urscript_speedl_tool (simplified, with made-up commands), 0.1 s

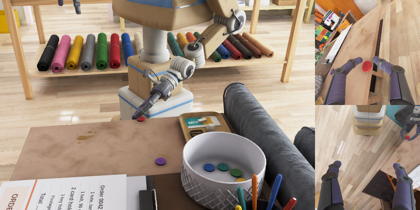R -292 220 1050, 0 100 0, 59 0 -81, 126, tips 0 -74 146, 0 74 147. L -67 525 858, -64 44 -63, -33 59 74, 24, tips 0 21 146, 0 -20 147. Camera 538, 0 49 87, 100 0 0

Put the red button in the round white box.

right: speedl(in_tool([0.000, 0.000, 0.000, 0.00, 0.00, 0.00]), a=5)
right: rq_move(0)
right: set_thumb([0.000, 0.000, 0.000])
right: set_index([0.000, 0.000, 0.000])
left: speedl(in_tool([-0.022, 0.020, 0.000, -0.03, 0.07, 0.73]), a=5)
left: rq_move(205)
left: set_thumb([0.000, 0.000, 0.000])
left: set_index([0.000, 0.000, 0.000])
